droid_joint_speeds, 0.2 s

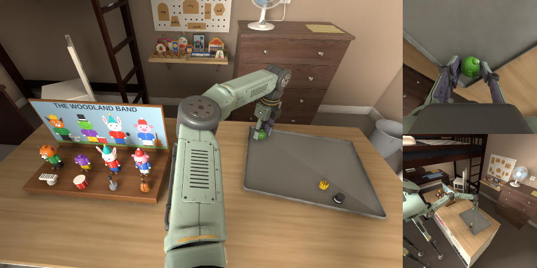R joints -13 98 98 59 79 87 -87, 858 -188 819, 0 0 -100, -67 75 0, 45. Torso joints 615. Base. Head 5 42. Camera 239 7 1351, 74 6 -67, 9 -100 0

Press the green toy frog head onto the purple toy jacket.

[0.00, 0.00, 0.00, 0.00, 0.00, 0.00, 0.00, 0.78, 0.000, 0.000, 0.000, 0.00, 0.00, 0.00]
